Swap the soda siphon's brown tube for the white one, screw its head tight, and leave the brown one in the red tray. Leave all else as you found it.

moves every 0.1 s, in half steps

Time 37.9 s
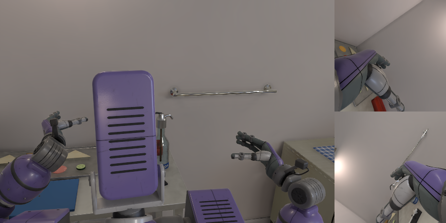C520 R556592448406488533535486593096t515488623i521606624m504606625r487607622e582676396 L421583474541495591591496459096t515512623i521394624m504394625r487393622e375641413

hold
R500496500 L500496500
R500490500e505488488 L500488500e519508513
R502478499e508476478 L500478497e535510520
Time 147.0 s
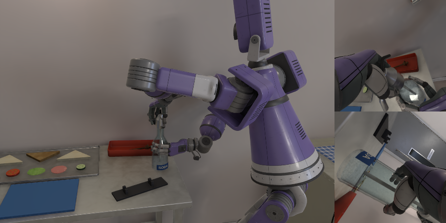C520 R492652558412502548452497412064t507509623i518589625m502589625r486585622e581607607 L493620555499600499555500417038t516481624i521426626m504431624r488434621e482545469

Lt499485498i499512498m500501500
L498498504t500494500i500504500m500501500
Lt501500500i500499500m499500500r500499500
Lt501500500m500499500r500498500
Lt500501499i500498499m500498499r500497500
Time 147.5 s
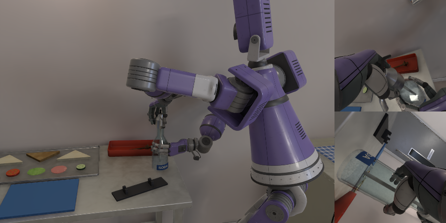C520 R492652558412502548452497412064t507509623i518589625m502589625r486585622e581607607 L493620555500600500555500416042t516484625i521425626m503430625r488433621e482545468

Li500498500m501497500r500497500
Lt500504499i500495500m500493500r500493500
Lt500508500i500490500m500488501r500490501
Lt500513500i500486500m500487501r500484501
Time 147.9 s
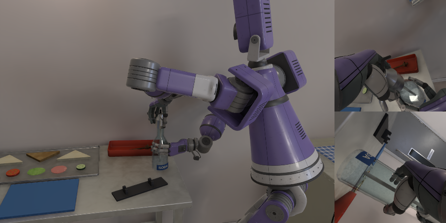C520 R492652558412502548452497412064t507509623i518589625m502589625r486585622e581607607 L494620556500600500555500416052t516488624i521420626m504423625r487426622e482545468

Lt500514500i500485499m500485501r500479500
Lt499515500i500484500m500483501r500481500
Lt500514499i499487499m500481500r500482499
Lm500485499
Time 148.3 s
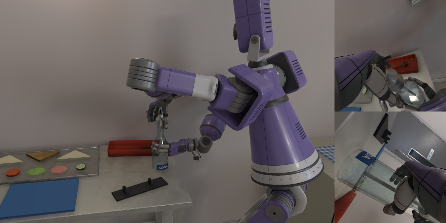C520 R492652558412502548452497412064t507509623i518589625m502589625r486585622e581607607 L494620556500600500555500416092t515507624i521399626m504402626r487403622e482545468

Lt500505498i500496498r500492499
Lt500502499r500495500
Lr500496500
Lt500501500
hold
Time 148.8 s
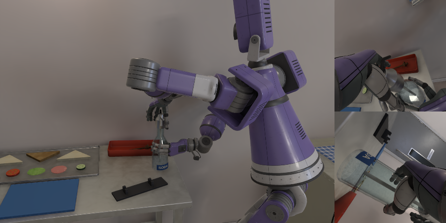C520 R492652558412502548452497412064t507509623i518589625m502589625r486585622e581607607 L494620556500600500555500416096t515512623i521399626m503394625r487393622e482545468

hold
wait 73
L498490501
L498476501
L497456503
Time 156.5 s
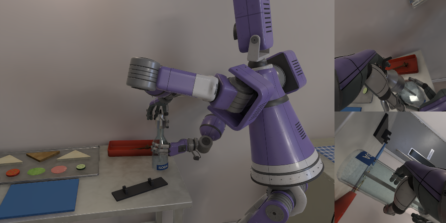C520 R492652558412502548452497412064t507509623i518589625m502589625r486585622e581607607 L494617556500600500555500416096t515512623i521399626m503394625r487393622e482544468

L498438501
L498428501497500500500
L498428501
L498446501
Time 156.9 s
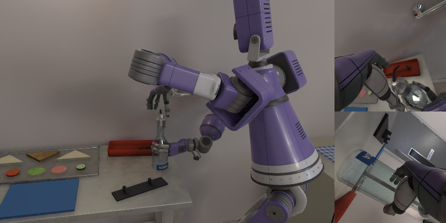C520 R492652558412502548452497412064t507509623i518589625m502589625r486585622e581607607 L494603556500600499555499416096t515512623i521399626m503394625r487393622e485537465

L496466501
L496486501
hold
hold
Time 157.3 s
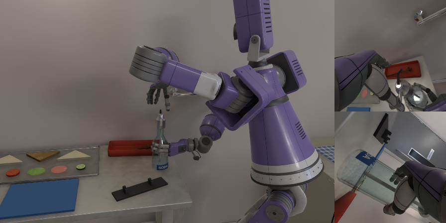C520 R492652558412502548452497412064t507509623i518589625m502589625r486585622e581607607 L494599556500600499555499416096t515512623i521399626m503394625r487393622e486535464

hold
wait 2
L496502501500460500500
L496502501500420500500e504464576
L498500504501402502500
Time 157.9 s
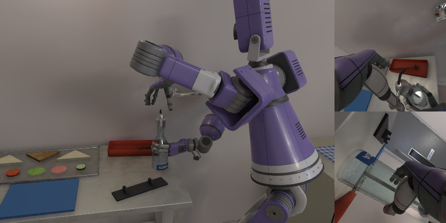C520 R492652558412502548452497412064t507509623i518589625m502589625r486585622e581607607 L494599556500600499580499441096t515512623i521399626m504394625r487393622e486532471

L497500503500398503500
L496502501498398501500e518466608
L497502503498402501500
L497502503498402501500
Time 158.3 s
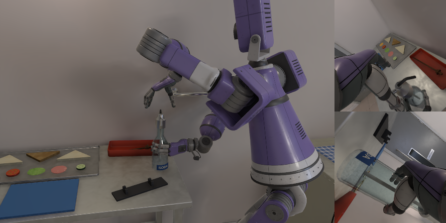C520 R492652558412502548452497412064t507509623i518589625m502589625r486585622e581607607 L494598556500600499600500509096t515512623i521399626m504394625r487393622e489525492

L498504501498402501500
L497502500500400503500e518504571
L497502500500400503500e526492562
L496502501500404500500e525492552
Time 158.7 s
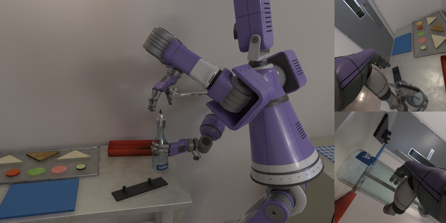C520 R492652558412502548452497412064t507509623i518589625m502589625r486585622e581607607 L494599556499600499569501572096t515512623i521399626m504394625r487393622e493525507

L497502503500402500500
L496500501500400500500
L496502501500402500500e499518517
L496502501501402502500
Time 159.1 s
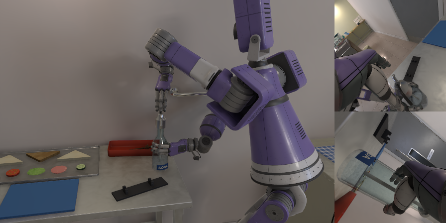C520 R492652558412502548452497412064t507509623i518589625m502589625r486585622e581607607 L494598556500600499505501600096t515512623i521399626m504394625r487393622e495528513

L496502501501402502500
L496504501500400500500
L496502501500408500500
L497502500500442500500
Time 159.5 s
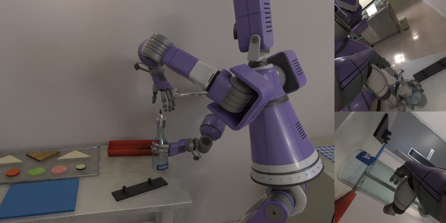C520 R492652558412502547452497412064t507509623i518589625m502589625r486585622e581607607 L494599556499600499441500581096t515512623i521399626m504394625r487393622e492531511

L497502500500478500500
hold
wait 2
L496500501
hold
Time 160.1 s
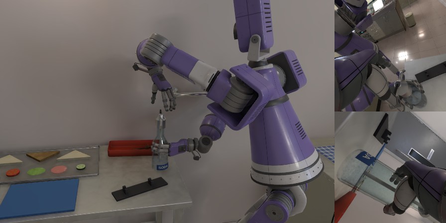C520 R492652558412502547452497412064t507509623i518589625m502589625r486585622e581607607 L494599556499600499438500579096t515512623i521399626m504394625r487393622e491532510

hold
hold
L496510501t500492502i500499500m500504501r500503500
L496520501t500490502i500505500m500509501r500509500
L497534500t500491501i500507500m500512500r500512500
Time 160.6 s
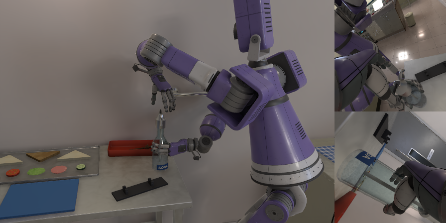C520 R492652558412502547452497412064t507509623i518589625m502589625r486585622e581607607 L494600556499600499438500579093t515507624i521400626m504397626r487397622e491532510

L497544500t500495500i500503500m500504500r500504500
L496558501500502497500t500497500i500502500m500504500r500504500
L496564501t500490501i500504500m500502500
L496560501t500499500i500500499m500502500r500502500
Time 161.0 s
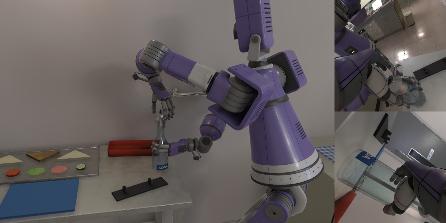C520 R492652558412502547452497412064t507509623i518589625m502589625r486585622e581607607 L494611556500600499439501579079t515500625i521406626m504405626r487404622e489538512

L497554500t500495500i500501500m500501500r500501500
L496538501t500504499i500498500
L497526503502502499500
L497512503
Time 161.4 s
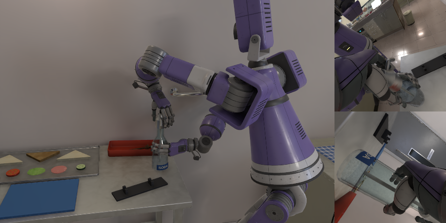C520 R492652558412502547452497412064t507509623i518589625m502589625r486585622e581607607 L494619556501600500439501580078t515499624i521405626m504405625r487405622e488543513

hold
hold
L497502500
Lt500496500i500501500m500502500r500502500
Lt500490500i500507500m500508500r500508500
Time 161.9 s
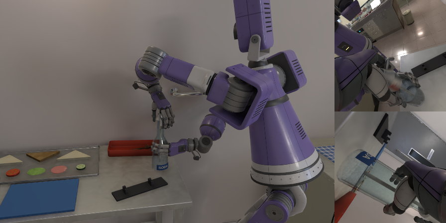C520 R492652558412502547452497412064t507509623i518589625m502589625r486585622e581607607 L494620556501600500440500580077t515498624i521406626m504407626r487406622e488543513

Lt500487500i500510500m500512500r500512500
Lt500487500i500510500m500512500r500512500
Lt500489500i500510500m500512500r500512500
Lt500490500i500510500m500512500r500512500
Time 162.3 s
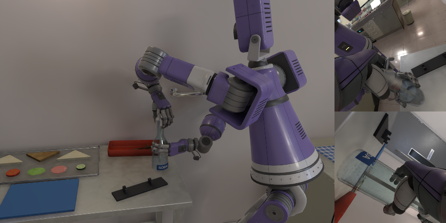C520 R492652558412502547452497412064t507509623i518589625m502589625r486585622e581607607 L494620556501600500440500580048t515483624i521419626m504422626r488421622e488543513

Lt500492500i500511500m500506500r500505500
Lt500498500i500506499m500500499r500505500
Lt500494499m500504499r500503500
Lt501477494i500512497m501509497
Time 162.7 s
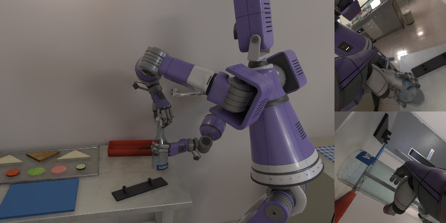C520 R492652558412502547452497412064t507509623i518589625m502589625r486585622e581607607 L494620556501600500440500580042t515481624i521424625m504424625r488428622e488543513

L496502501500500500500t503462486i499522494m501514496r500502500
Lt504459484i499524494m501515496
Lt504459483i499526493m500517495r500502500
Lr500503500
Lt503466488i499522495m501516496
Lt502474492i500517497m501513497r500501500
Lt501477493i500516497m501512497
L497502503500504500500t501481495i500513498m501510498
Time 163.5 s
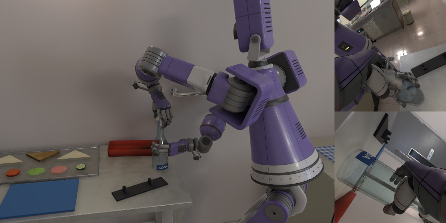C520 R492652558412502547452497412064t507509623i518589625m502589625r486585622e581607607 L494620556500600500440500580039t516479624i521425625m504425626r488432622e488543513

L497502503500526500500i499512498
L496502501500552500500t501478494i499514497m501511497
L496502501500566500500t501472492i499517497m500512497e515484521
L496500501500570500500t501466488i500521495m501514496
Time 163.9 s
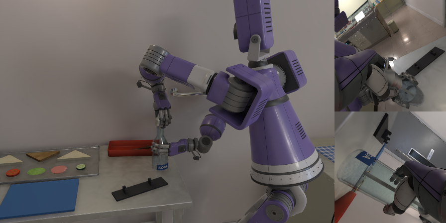C520 R492652558412502548452497412064t507509623i518589625m502589625r486585622e581607607 L494620556500600500467500594039t517479624i521425625m504425626r488432622e490541516

L496500501500568500500t502462486i500523494m501515496
L496500501500568500500
L496500501500568500500t502463486
L496502501499568498500t501465488i499520495m501514496
